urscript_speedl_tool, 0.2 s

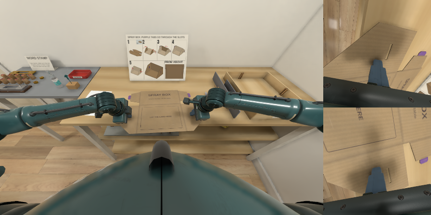R 169 468 367, -15 92 37, -5 -38 92, 0. L -176 469 353, 11 91 40, -5 -40 92, 0. Base. Head 0 49. Camera 1266, 0 75 66, 100 0 0

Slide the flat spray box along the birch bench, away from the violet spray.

speedl(in_tool([0.006, -0.077, -0.015, -0.17, -0.06, 0.10]), a=5) # right
rq_move(255) # right
speedl(in_tool([0.001, -0.038, -0.007, -0.09, -0.07, 0.14]), a=5) # left
rq_move(255) # left
set_base([0.000, 0.000, 0.00])
set_head([0.00, 0.00])
